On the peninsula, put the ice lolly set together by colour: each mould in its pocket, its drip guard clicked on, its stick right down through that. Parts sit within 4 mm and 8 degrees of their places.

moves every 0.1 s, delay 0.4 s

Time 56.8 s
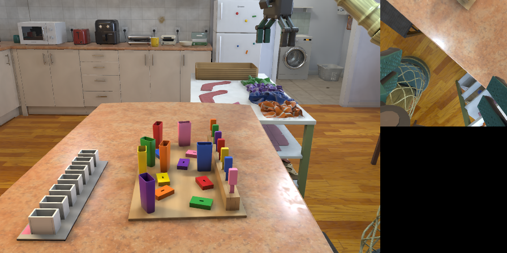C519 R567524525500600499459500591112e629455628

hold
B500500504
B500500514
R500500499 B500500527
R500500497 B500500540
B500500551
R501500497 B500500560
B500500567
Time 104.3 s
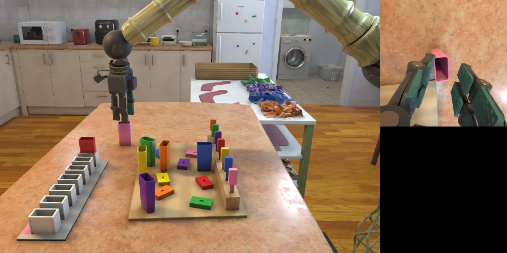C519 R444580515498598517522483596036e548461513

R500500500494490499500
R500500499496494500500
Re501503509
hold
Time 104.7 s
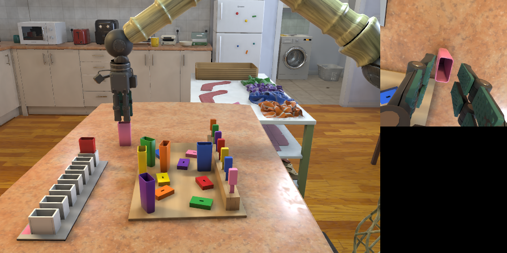C519 R444581516499600504498496600036e548464528

hold
hold
hold
hold
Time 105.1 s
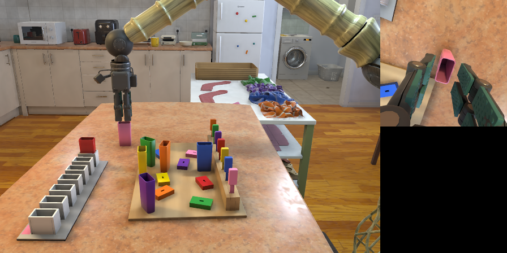C519 R443581516500600499490501600036e548466535

R501499499
R501499498
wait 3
R500505501
R499510502
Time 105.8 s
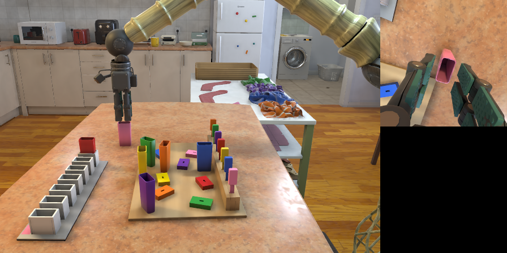C519 R444581516500600499491501600036e548466535

R499514501
R500516500
R501516500
R501514500
R501508499
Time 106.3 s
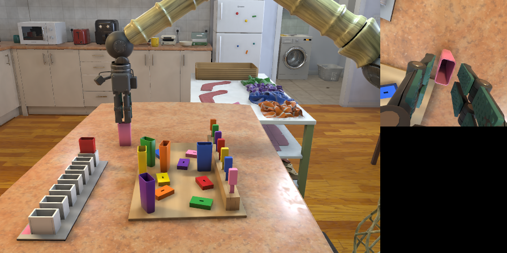C519 R443583516500600499491501600036e548467535

hold
hold
R501499500500500500485
hold
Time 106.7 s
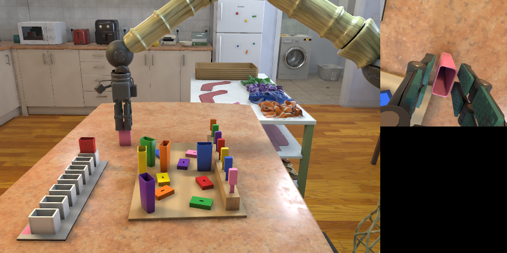C519 R443590517500600499491501600036e545471535

hold
hold
R500499499501500500497
hold
